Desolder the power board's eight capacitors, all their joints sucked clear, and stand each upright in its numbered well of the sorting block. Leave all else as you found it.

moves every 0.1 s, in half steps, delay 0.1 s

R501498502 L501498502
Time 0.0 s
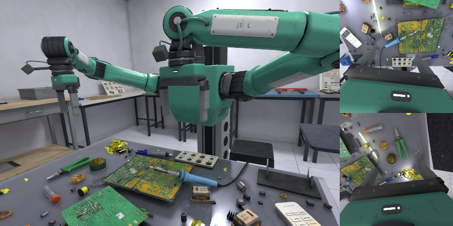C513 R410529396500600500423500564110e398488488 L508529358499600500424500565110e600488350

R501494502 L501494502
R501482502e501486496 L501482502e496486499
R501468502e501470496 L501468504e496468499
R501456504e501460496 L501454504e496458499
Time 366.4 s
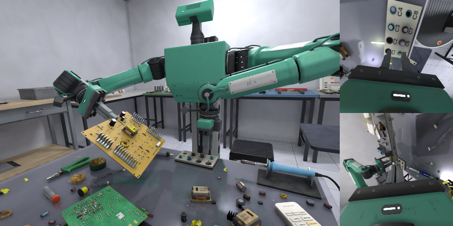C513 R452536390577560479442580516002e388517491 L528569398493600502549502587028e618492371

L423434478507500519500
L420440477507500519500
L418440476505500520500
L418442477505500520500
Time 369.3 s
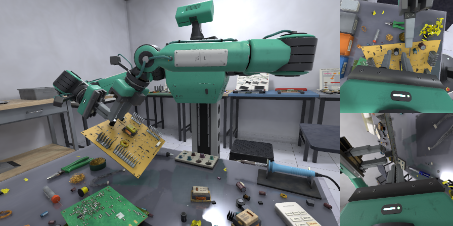C513 R452536390577560479442580516002e388517491 L454533380441579517545514588028e579494369

L501500502
hold
L503498501500500500472
hold
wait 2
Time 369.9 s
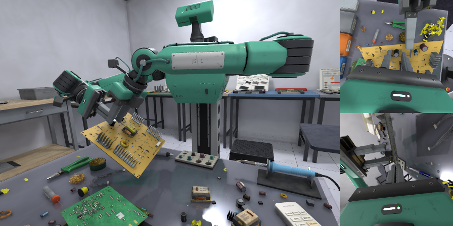C513 R452536390577560479442580516002e388517491 L453534380442579517545514588028e579494369

hold
hold
hold
hold
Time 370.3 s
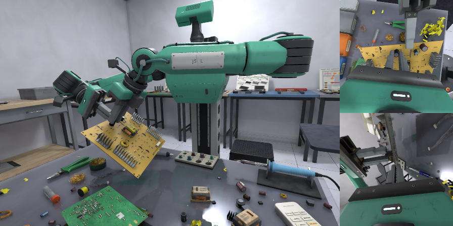C513 R452536390577560479442580516002e388517491 L453534380442579517545514588014e579494369

hold
L506494500
L508490499
hold
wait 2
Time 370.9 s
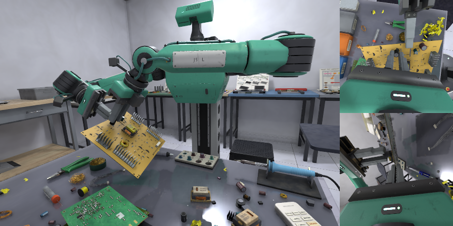C513 R452536390577560479442580516002e388517491 L454533380442579517545514588014e579493369

L535476496499500498500e524480496
L568458494498500494500
L589476499499500490500
L592514510500502487500
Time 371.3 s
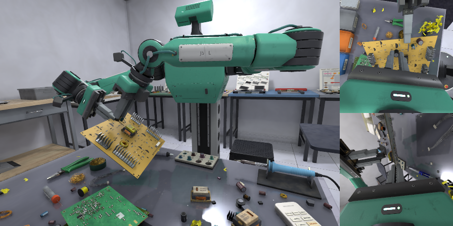C513 R452536390577560479442580516002e388517491 L463528379444581516546514588014e589489368

L592536515500502487500
L592544515500502487500e566508502
L591546517500500487500e565506503
L589548518500500487500e561508506
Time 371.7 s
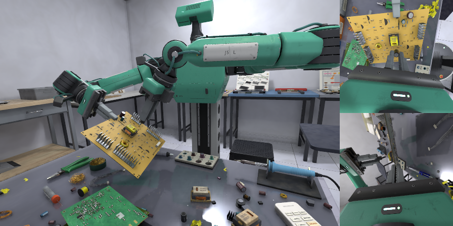C513 R452536389577560479442580516002e388517491 L483536382451586516547510588014e604490369

L587550519498502488500
L586550517498502488500
L584550517500502487500
L582550518501502489500
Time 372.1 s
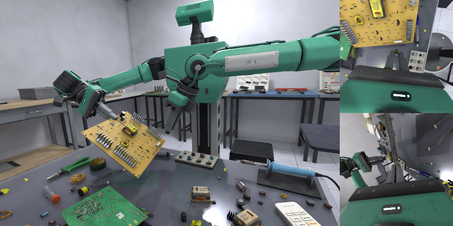C513 R452536390577560479442580516002e388517491 L501547386459590516548507587014e618493371

L583554520501500489500
L582554518498500488500
L580558517498502488500e546512518
L574562517499502490500e540512518
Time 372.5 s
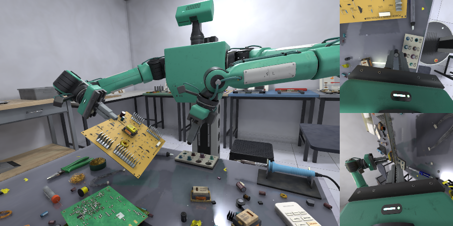C513 R452536390577560479442580516002e388517491 L519560390467593516549503587014e631496375

L560572515499500492500
L546574510499500492500
L525546506
L510514503
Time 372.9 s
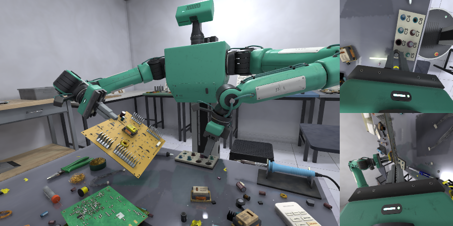C513 R452536389577560479442580516002e388517491 L531575392473595516550500587014e636501378

hold
L501498502
hold
hold
L498496501
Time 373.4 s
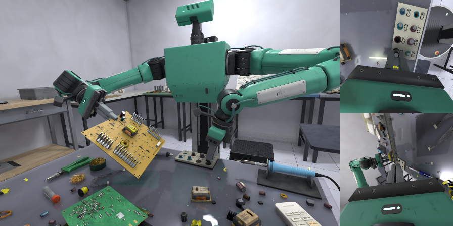C513 R452536389577560479442580516002e388517491 L531576392473595515550500587014e636501378

hold
hold
hold
L501504502
L501508502
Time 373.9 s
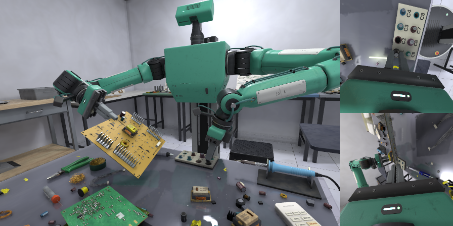C513 R452536389577560479442580516002e388517491 L531576392473595515550500587014e636501378

L501508502
L503506501
L504504501
L504502499499500498500
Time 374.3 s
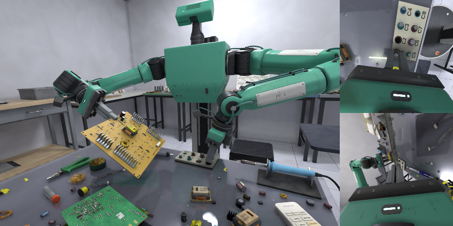C513 R452536389577560479442580516002e388517491 L531578392473595515550500587014e636502378

L503500501494500487500
L499500503485500475500
L495502504481500470500
L495504504482500472500e423486474
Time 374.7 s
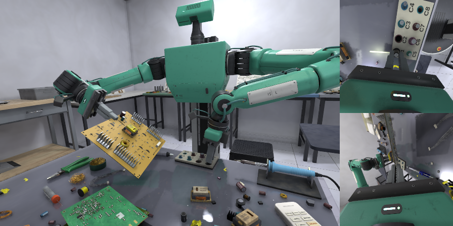C513 R452536389577560479442580516002e388517491 L531578392488599507550500587014e627501374

L499502503490500482500
L501500502495500493500
hold
hold
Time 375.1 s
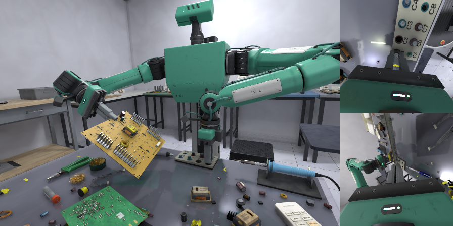C513 R452536389577560479442580516002e388517491 L531579392496600502550500587014e620499372

hold
hold
L501500502499500496500
L501502502495500493512
hold
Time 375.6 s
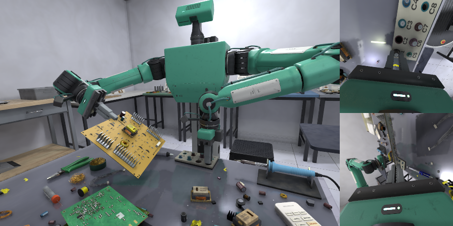C513 R452536390577560479442580516002e388517491 L531580392499600500550500587018e618499372

hold
L501498502499500498500
L496492501500500500500
L482458502502502506500
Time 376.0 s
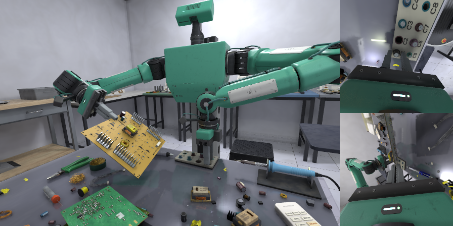C513 R452536390577560479442580516002e388517491 L530579392500600500550500587026e617499371

L463424504502504512500
L443414507501504516503
L429420508505504520500e472472493
L420426507505506521500e463474492
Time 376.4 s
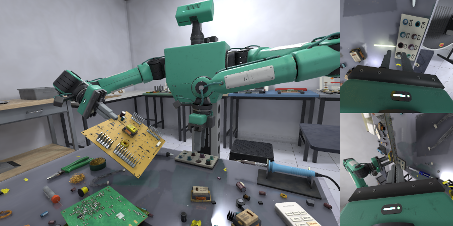C513 R452536390577560479442580516002e388517491 L518562393488599502552504585029e614493370

L418430507505506521500
L416432508505506521500
L414432509504506524500
L414434509504506524500
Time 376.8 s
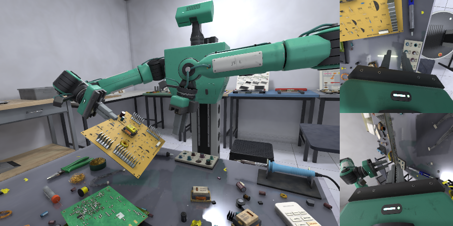C513 R452536389577560479442580516002e388518491 L500547394473596507555510583029e605489369

L414434509504504524500
L412434507504504524500e453490497
L412436509504506524500
L410438510504506524500
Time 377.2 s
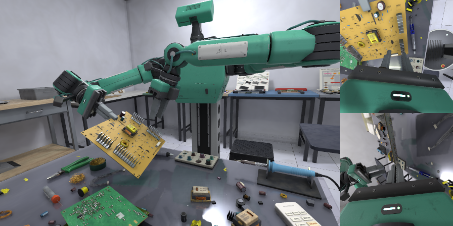C513 R452536390577560479442580516002e388517491 L480533396457590511556517581029e594487368

L409448512506506523500
L412474514506506523500
L419502515504506524500e449528505
L453510512e472522503
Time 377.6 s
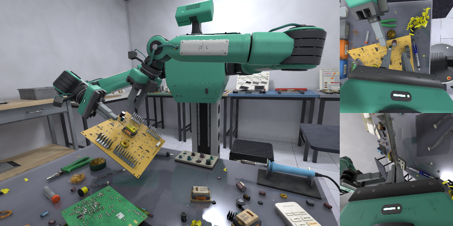C513 R452536390577560479442580516002e388517491 L460527398443581517557523579029e582491369

L487502505500500506500e490510501
L503498501e500504500
hold
L503500501
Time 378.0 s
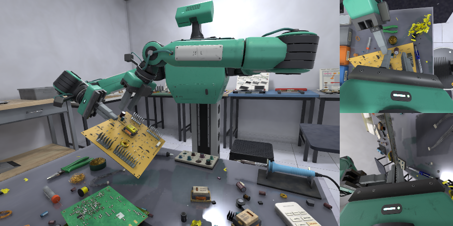C513 R452536390577560479442580516002e388518491 L458528399441579517556525579029e581492369

L496512501
L489526504
L491522503
L497510503
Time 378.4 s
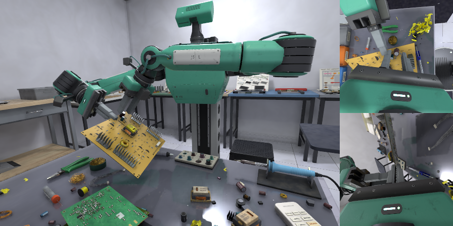C513 R452536390577560479442580516002e388518491 L456532399441579517556524579029e579494369

hold
hold
L503498501501500502471
hold
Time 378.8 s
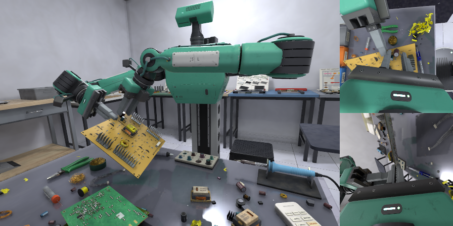C513 R452536390577560479442580516002e388518491 L456532399441579517556525579021e579495369

hold
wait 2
L504494501
L508490499
hold
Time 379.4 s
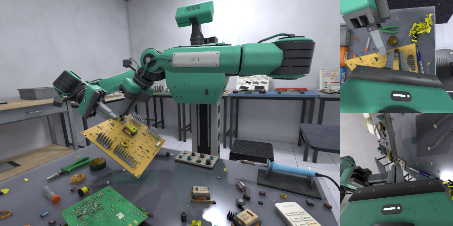C513 R452536390577560479442580516002e388518491 L456532399441579517556525579014e580495369

hold
hold
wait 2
L503498503
L505496502
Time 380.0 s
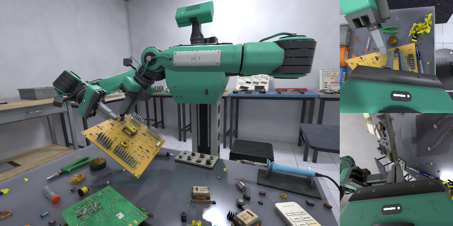C513 R452536390577560479442580516002e388518491 L457532399441579517556525579014e580494369

hold
hold
hold
L534476495499500496500
L568460489499500492500
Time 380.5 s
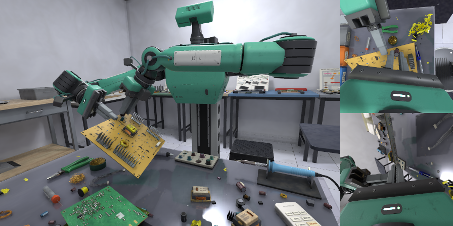C513 R452536390577560479442580516002e388518491 L457531399441579517556524579014e582493369

L589484488500502487500e561482494
L594524495501502485500e562500496
L590546498501502485500e563510499
L589556499500502483500e559514501
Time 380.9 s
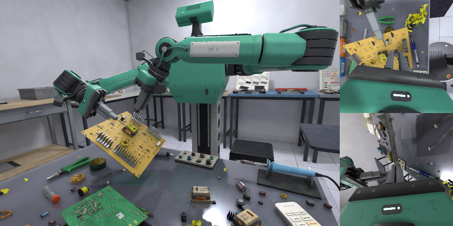C513 R452536390577560479442580516002e388518491 L476531397449584517558519579014e597492368

Re502506495 L585558500501502485500e556516504
L583558501501502485500
L585560500501502485500
L583562501499502485500
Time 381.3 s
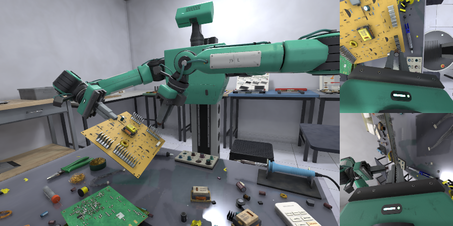C513 R452536390577560479442580516002e388518491 L494544397459589519561512578014e610495369

L581562502499502485500
L579564502501502485500
L575566502499502485500e544516512
L570570501500502487500e541518513
